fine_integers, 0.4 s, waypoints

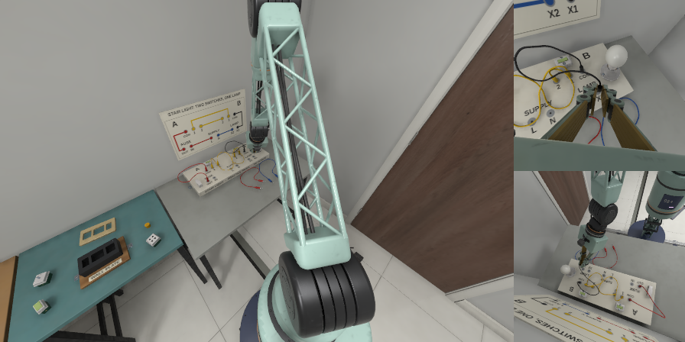R 781 -452 916, 49 -31 -82, -54 -84 0, 11. Base. Camera 42 156 1631, 55 -47 -69, -65 -76 0
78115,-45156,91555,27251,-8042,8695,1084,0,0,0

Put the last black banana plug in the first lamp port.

78736,-45228,90050,27204,-8018,8758,8,8,-4,-1
